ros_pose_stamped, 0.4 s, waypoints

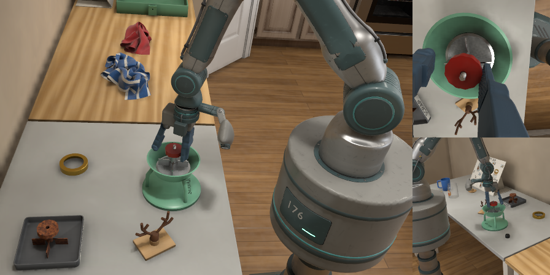R 279 -347 145, 1 0 -100, -52 86 -1, 68. Base. Camera 870 352 920, -55 -57 -61, -77 63 10
pose: {position: {x: 0.2793, y: -0.3468, z: 0.1450}, orientation: {x: -0.269, y: 0.963, z: -0.003, w: 0.002}}
gripper: {position: 0.0684}
base: {forward: 0.0000, left: 0.0000, turn_left: 0.000}

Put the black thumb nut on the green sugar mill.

pose: {position: {x: 0.2737, y: -0.3471, z: 0.1929}, orientation: {x: -0.269, y: 0.963, z: -0.002, w: 0.002}}
gripper: {position: 0.0654}
